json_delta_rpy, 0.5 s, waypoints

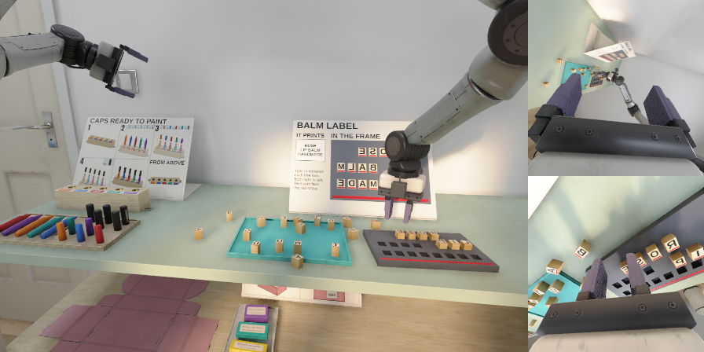R 330 -370 859, 0 0 -100, -18 -98 0, 32. L 224 327 1194, 62 -66 -42, 27 -33 91, 94. Base. Camera -434 -331 1151, 89 38 -27, 39 -92 0

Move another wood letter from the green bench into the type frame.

{"right": {"position": {"x": 25.5, "y": 47.4, "z": -9.7}, "rotation": {"roll": -0.1, "pitch": 0.0, "yaw": 32.7}}, "left": {"position": {"x": 0.0, "y": 0.0, "z": -0.3}}, "base": {"forward": -0.2, "left": 0.1, "turn_left": 0.0}}
